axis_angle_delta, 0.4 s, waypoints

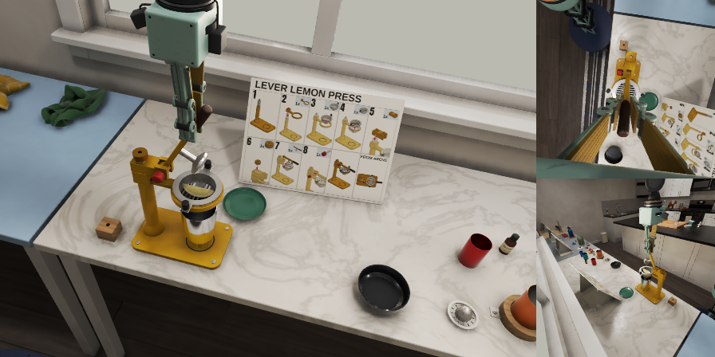R 449 -516 375, 0 2 -100, 100 0 0, 20. Base. Camera -138 -768 879, 70 11 -71, 23 -97 8

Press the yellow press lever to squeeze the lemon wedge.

position: 0.0 -5.9 -5.8; rotation: -1.00 -0.06 0.02 1.0; gripper: 1.6
base: 0.0 0.0 0.0
